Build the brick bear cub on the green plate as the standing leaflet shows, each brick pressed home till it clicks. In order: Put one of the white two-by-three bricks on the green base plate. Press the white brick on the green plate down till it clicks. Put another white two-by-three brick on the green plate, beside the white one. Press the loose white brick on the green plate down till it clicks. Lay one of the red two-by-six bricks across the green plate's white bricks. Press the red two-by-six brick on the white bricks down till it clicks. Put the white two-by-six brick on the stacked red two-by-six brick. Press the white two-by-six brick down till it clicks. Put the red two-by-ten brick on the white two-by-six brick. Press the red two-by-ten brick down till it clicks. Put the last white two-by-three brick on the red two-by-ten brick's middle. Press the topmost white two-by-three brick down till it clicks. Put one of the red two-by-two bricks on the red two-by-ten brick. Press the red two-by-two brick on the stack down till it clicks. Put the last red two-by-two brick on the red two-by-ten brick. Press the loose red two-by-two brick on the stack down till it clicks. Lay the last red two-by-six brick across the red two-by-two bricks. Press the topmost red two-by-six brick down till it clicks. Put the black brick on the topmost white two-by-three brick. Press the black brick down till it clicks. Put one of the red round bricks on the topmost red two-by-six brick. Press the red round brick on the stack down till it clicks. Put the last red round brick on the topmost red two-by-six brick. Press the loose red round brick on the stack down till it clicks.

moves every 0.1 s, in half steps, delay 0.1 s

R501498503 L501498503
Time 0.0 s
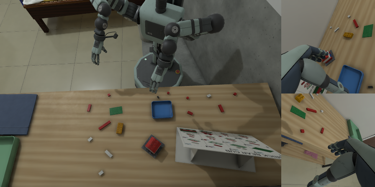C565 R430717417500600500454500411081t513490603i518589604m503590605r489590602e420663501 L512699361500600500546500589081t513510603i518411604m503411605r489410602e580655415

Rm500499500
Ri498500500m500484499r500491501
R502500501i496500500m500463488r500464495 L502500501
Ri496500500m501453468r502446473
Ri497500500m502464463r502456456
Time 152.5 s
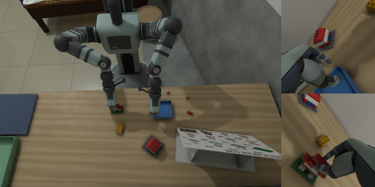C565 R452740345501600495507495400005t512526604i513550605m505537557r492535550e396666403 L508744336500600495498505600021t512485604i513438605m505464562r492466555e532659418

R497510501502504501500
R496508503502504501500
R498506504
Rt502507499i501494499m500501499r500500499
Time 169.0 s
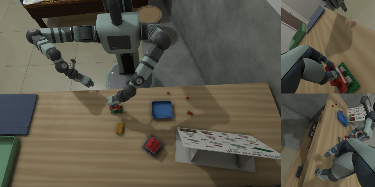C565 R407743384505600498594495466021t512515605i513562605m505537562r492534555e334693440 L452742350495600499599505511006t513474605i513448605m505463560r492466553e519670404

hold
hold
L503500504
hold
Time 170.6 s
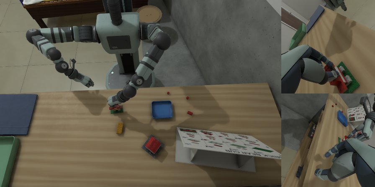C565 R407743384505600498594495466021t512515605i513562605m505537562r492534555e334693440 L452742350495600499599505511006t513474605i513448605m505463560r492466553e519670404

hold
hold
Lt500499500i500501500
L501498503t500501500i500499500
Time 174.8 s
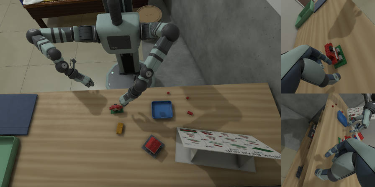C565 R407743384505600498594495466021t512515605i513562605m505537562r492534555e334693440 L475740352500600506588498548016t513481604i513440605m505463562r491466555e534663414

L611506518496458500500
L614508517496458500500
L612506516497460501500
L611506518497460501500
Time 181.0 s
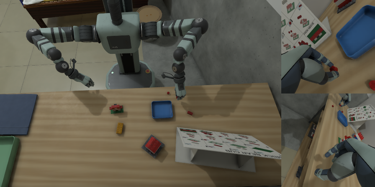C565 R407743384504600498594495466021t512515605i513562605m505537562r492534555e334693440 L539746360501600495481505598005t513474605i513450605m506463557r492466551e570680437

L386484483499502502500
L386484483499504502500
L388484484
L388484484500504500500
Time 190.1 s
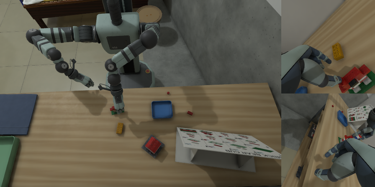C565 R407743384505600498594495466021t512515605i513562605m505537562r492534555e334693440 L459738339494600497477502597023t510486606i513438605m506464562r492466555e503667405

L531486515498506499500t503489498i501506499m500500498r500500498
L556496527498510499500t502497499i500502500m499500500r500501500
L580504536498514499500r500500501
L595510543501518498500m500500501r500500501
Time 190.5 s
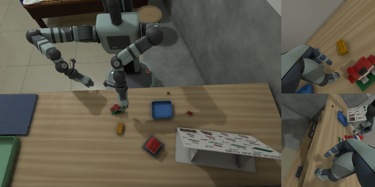C565 R407743384505600498594495466021t512515605i513562605m505537562r492534555e334693440 L469737344495600496483503599014t512479604i513441605m505464562r492467555e516664408

L600514546501520498500
L600516546499520497500t500501500e616512536
L600514546500518496500e615520542
L602514547500518496500
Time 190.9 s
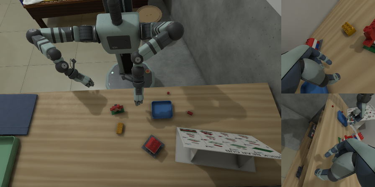C565 R407743384505600498594495466021t512515605i513562605m505537562r492534555e334693440 L488740353495600496496504600015t512480604i513441605m505464562r492466555e535664414

L602514547499518497500
L602514547499518497500
L602514547502518496500
L600514546502518496500
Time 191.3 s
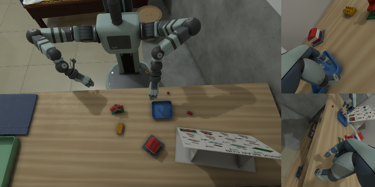C565 R407743384505600498594495466021t512515605i513562605m505537562r492534555e334693440 L509743363497600496510504599016t512480604i513441605m505464562r492466555e559671428

L595516546499518497500
L586514542499516497500
L574514536499514497500e547592563
L554514526501512498500e532580544
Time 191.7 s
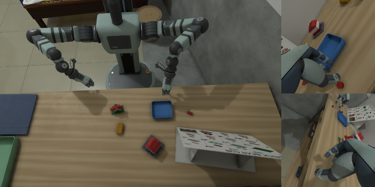C565 R407743384505600498594495466021t512515605i513562605m505537562r492534555e334693440 L528746372498600495523505597016t512480604i513441605m505464562r492466555e577688446

L535514519501510498500e519560529
L517508510
hold
hold
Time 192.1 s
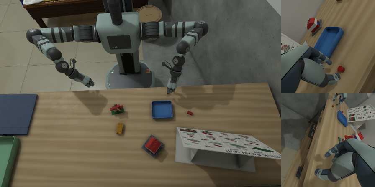C565 R407743384505600498594495466021t512515605i513562605m505537562r492534555e334693440 L534749375498600495529505596016t512480604i513441605m505464562r492466555e582702453

hold
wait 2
L500498500
hold
L499498502
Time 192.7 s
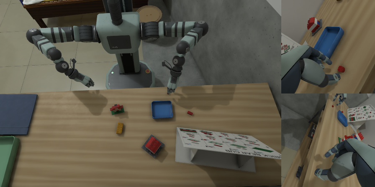C565 R407743384504600498594495466021t512515605i513562605m505537562r492534555e334693440 L534748375499600495528505596016t512480604i513441605m505464562r492466555e582701453

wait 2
L500502500500492500500
L498506499500482500500
L496508498498472499500
L495510496498466499500
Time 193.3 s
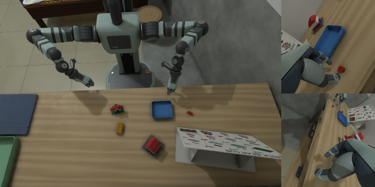C565 R407743384504600498594495466021t512515605i513562605m505537562r492534555e334693440 L534749374499600496522505597016t512480604i513441605m505464562r492466555e581700452

L495512496500464500500
L497514496500468500500
L496518498497476501500
L498522499497484501500
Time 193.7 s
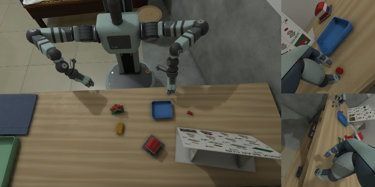C565 R407743384505600498594495466021t512515605i513562605m505537562r492534555e334693440 L533752373500600495495505600016t512480604i513441605m505464562r492466555e578692445

L500520500500492500500
L499516502
L499508502
hold
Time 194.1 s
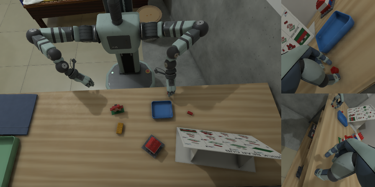C565 R407743384505600498594495466021t512515605i513562605m505537562r492534555e334693440 L533756373500600495490505599016t512480604i513441605m505464562r492466555e577692443

hold
L502500505500504500500t501499500i500502500
L502498505500508500500t501498500i500503500
Lt501495499i501506499m500500498r500500498
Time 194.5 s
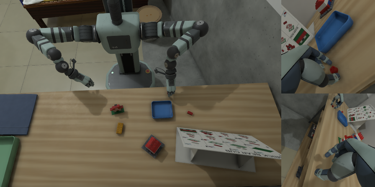C565 R407743384505600498594495466021t512515605i513562605m505537562r492534555e334693440 L533756373500600495492505600014t513479604i513442606m505464562r492466555e578692444

Lt500495499i500506498m500500497
Lt500495499i500505499r500500497
Lm500500497
Lt499503501i499497501m500500503r500500502
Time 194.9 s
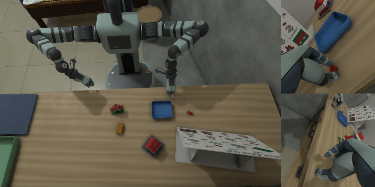C565 R407743384505600498594495466021t512515605i513562605m505537562r492534555e334693440 L533756373500600495493505600006t513474603i513447604m505464559r492466553e578693445

Lt500502501i500499501
Lt500497500i501503500m500500501r500500501
L499494502i501505499m500500498r500500498
L499480502t500500501i500501500m500500501r500500501
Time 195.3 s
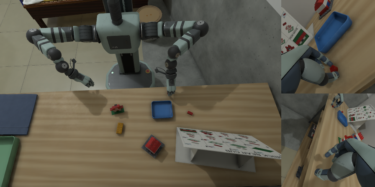C565 R407743384505600498594495466021t512515605i513562605m505537562r492534555e334693440 L533756373500600495493505600007t513475604i513448605m506464561r492466555e578693445

L491466500t499500500i500501500
L463460489t500495499i500504499m500499500r500499500
L431462478500496500500i500506499m500500498r500500497
L408468469500494500500m500500497
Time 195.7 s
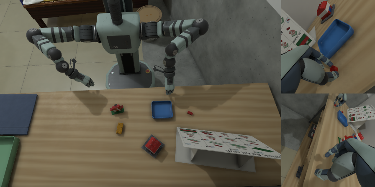C565 R407743384504600498594495466021t512515605i513562605m505537562r492534555e334693440 L529749372500600495493505600006t512474604i513449605m506463561r492466555e576688443

L398476467500494500500i501505499m500500497r500500498
L397482466t501495499r500500498e400438418
L396484467499496502500m500500497e398454426
L396484467499494502500m500500498r500499498e394464435
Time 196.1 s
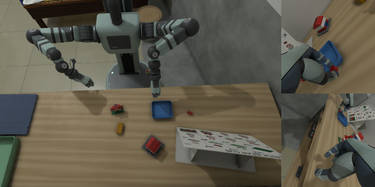C565 R407743384505600498594495466021t512515605i513562605m505537562r492534555e334693440 L508745364501600495489505599005t513474604i513449605m506463558r492466551e557670425

L398482468499494502500e391472445
L398482468499496502500e393480455
L399482469499496502500e394488462
L400482467500494500500e394496467
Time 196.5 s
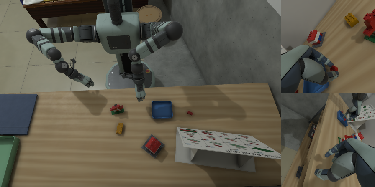C565 R407743384505600498594495466021t512515605i513562605m505537562r492534555e334693440 L483740356500600495484505599005t513474604i513449605m506463556r492465550e528663412

L402482468500494500500e395502474
L402484468497494501500e396508481
L406486470497494501500e400514487
L416488473500496500500
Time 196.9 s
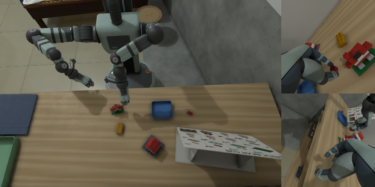C565 R407743384505600498594495466021t512515605i513562605m505537562r492534555e334693440 L464738349501600495480505598005t513474604i513449605m506463556r492465550e511663408

L429492477500496500500
L450502485
L469512491499498502500
L487510496
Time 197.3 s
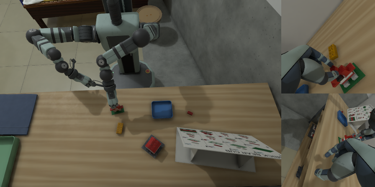C565 R407743384505600498594495466021t512515605i513562605m505537562r492534555e334693440 L450737344501600495477505597005t513474604i513449605m506463556r492465550e494667407

hold
L502498501
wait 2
L504502502498498499500
L507506503498496499500
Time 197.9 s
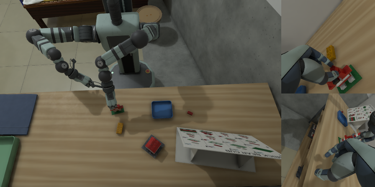C565 R407743384505600498594495466021t512515605i513562605m505537562r492534555e334693440 L449738344501600495477505597005t513474604i513449605m506463556r492465550e492668407

L505506503
L504504502
L503504504
L503504504
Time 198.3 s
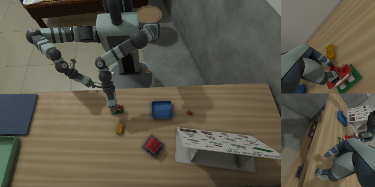C565 R407743384505600498594495466021t512515605i513562605m505537562r492534555e334693440 L449739344501600494475506597005t513474604i513449605m506463556r492465550e491669406

hold
hold
Lt499495499i500506498
hold
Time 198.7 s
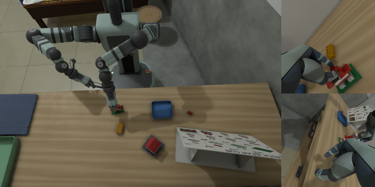C565 R407743384505600498594495466021t512515605i513562605m505537562r492534555e334693440 L450740344501600494475506597005t513474604i513449605m506463556r492465550e491669406

hold
L504502502
hold
hold
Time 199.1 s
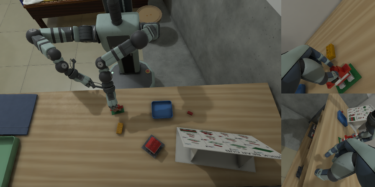C565 R407743384505600498594495466021t512515605i513562605m505537562r492534555e334693440 L450740344501600494475506597005t512474604i513450605m506463556r492465550e492669406

L503498504
L504494502
L502496501500498500500
L502498501500496500500t502494499i501505499
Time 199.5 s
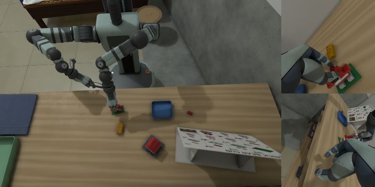C565 R407743384505600498594495466021t512515605i513562605m505537562r492534555e334693440 L450740344501600495475505597005t512474605i513450605m506463556r492465550e492669406

L502500501
L502502501
hold
hold
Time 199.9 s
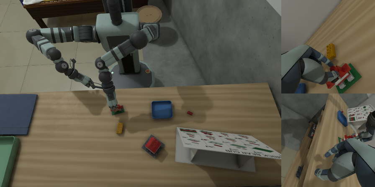C565 R407743384505600498594495466021t512515605i513562605m505537562r492534555e334693440 L450740344502600495474505596005t513474605i513449605m506463556r492465550e491669406

Lt500496499i500504499
Lt500499500i500501500
L501498503t500501500i500499500
hold
L502494501t500501500i500499500
L504490502502500501500t500501500
L506486496505500507500t501503500i500497500
L509486486510500511500t501506500i500493500m500500502r500501502
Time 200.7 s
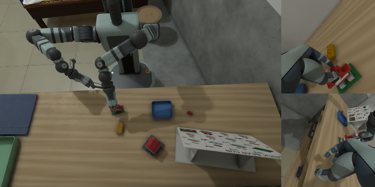C565 R407743384505600498594495466021t512515605i513562605m505537562r492534555e334693440 L450739344501600496474504596008t512476605i513448606m506463556r492465550e492669406

L513492473509500513500t500509500i499490500m500500504r500501503
L514498467508500511500t500506500m500500504r500501504
L511500477m500500504r500500503
L505498494501502503500r500500503
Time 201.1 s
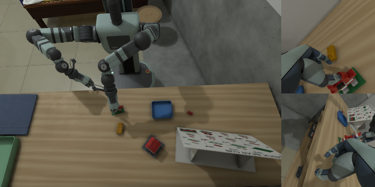C565 R407743384505600498594495466021t512515605i513562605m505537562r492534555e334693440 L452738339493600502474496596019t513483605i513439606m506463560r492466553e495670404

hold
hold
hold
hold
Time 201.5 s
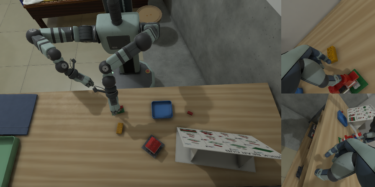C565 R407743384505600498594495466021t512515605i513562605m505537562r492534555e334693440 L452738338492600503475495597021t513484605i512437606m506464562r492466556e496670404

L500502500
L500506500
L501512503
L503518504
L502526505
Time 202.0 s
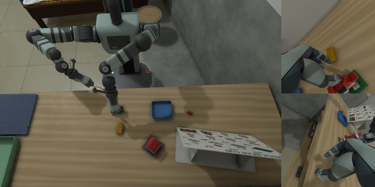C565 R407743384505600498594495466021t512515605i513562605m505537562r492534555e334693440 L452738337492600502474496597020t513483605i512437606m506464562r492466556e496671404

L503530504t500501500
L503530504495498497500
L505530504487498494500
L502530505489500495500
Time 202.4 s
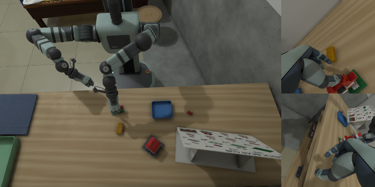C565 R407743384505600498594495466021t512515605i513562605m505537562r492534555e334693440 L452739338491600501474497596021t513483604i512437606m506464562r492466556e496671403

hold
L504532502t499502501
hold
L504530502
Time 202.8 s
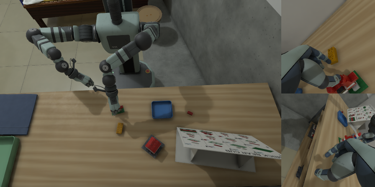C565 R407743384505600498594495466021t512515605i513562605m505537562r492534555e334693440 L452738338492600496473501596020t513483604i512437606m506464562r492466556e496671404

L502522501
L503514499t499503502
L503506499
L502500501
L501496503
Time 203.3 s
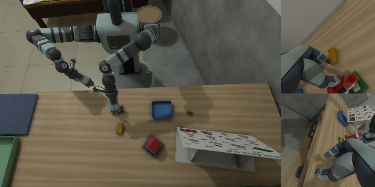C565 R407743384505600498594495466021t512515605i513562605m505537562r492534555e334693440 L452738337493600497474501596022t512485605i512437606m506464562r492466556e496670404

L503488504
L505476507t500505500i500496500
L509462513498500499500t500507499i500493499
L516444523t500509499i500490500
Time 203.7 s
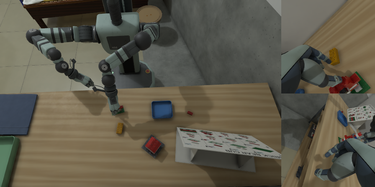C565 R407743384505600498594495466021t512515605i513562605m505537562r492534555e334693440 L452735338494600496474502596026t512488605i512435606m506463562r492466556e496667406

L523430531t500508499i500490500
L526430533e523456535
L526440533t501503500
L522460528
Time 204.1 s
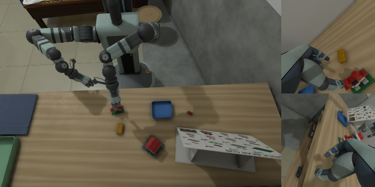C565 R407743384505600498594495466021t512515605i513562605m505537562r492534555e334693440 L456723343494600496474503596039t512496604i512425606m506463562r492466556e500661411

L516478521
L510490511
hold
hold
